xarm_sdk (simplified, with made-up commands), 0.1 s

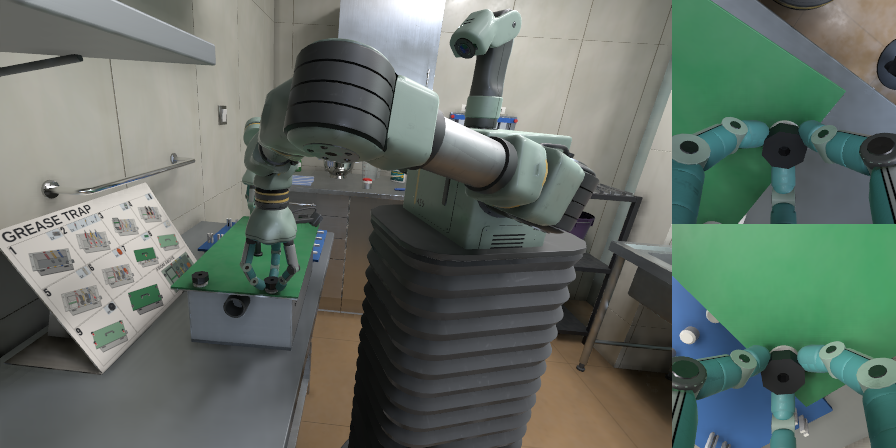R 453 -412 174, 0 0 -100, 100 9 0, 24, tips 0 -19 146, 17 10 146, -18 10 146. L 436 31 174, 0 0 -100, -73 69 0, 24, tips 0 20 147, 18 -11 146, -16 -10 146. Base. Camera 469 618 492, -24 -92 -32, -97 23 7
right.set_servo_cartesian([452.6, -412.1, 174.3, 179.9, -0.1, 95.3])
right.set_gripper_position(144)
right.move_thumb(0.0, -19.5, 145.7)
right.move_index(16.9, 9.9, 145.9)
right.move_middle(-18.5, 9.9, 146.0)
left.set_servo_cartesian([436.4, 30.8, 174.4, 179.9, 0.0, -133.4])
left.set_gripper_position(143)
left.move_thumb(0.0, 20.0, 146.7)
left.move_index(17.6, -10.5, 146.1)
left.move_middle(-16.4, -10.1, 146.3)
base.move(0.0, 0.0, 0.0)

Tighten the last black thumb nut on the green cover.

right.set_servo_cartesian([452.9, -413.1, 175.5, 179.9, -0.1, 96.8])
right.set_gripper_position(54)
right.move_thumb(0.0, -10.0, 141.2)
right.move_index(3.9, 3.9, 139.4)
right.move_middle(-6.0, 1.9, 139.0)
left.set_servo_cartesian([436.2, 30.8, 174.7, 179.8, 0.0, -132.6])
left.set_gripper_position(54)
left.move_thumb(0.0, 9.0, 142.2)
left.move_index(6.1, -1.5, 139.6)
left.move_middle(-4.4, -1.1, 139.3)
base.move(0.0, 0.1, 0.0)
